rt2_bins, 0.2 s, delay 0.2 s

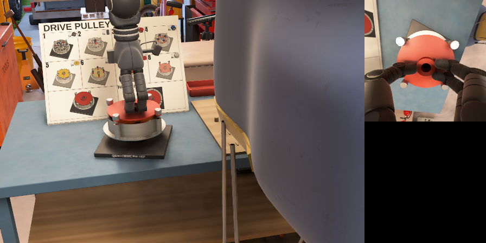R 598 231 103, 0 -1 -100, -100 1 0, 33, tips 0 -29 159, 15 29 160, -15 26 160. Camera -428 410 534, 87 -26 -42, -30 -95 -2

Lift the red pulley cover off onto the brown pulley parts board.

0 128 127 141 128 128 128 223 128 128 128 128 128 128 128 128 128
